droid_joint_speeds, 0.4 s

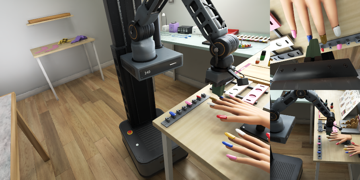R joints -11 41 99 0 40 8, 525 93 882, -1 0 -100, 5 -100 0, 0. Torso joints 530. Base. Camera 913 -390 1271, -81 28 -51, 41 90 -15

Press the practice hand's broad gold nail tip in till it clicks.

[0.10, 0.06, 0.05, -0.02, -0.10, -0.39, 1.00, 0.001, 0.000, 0.000, 0.000]
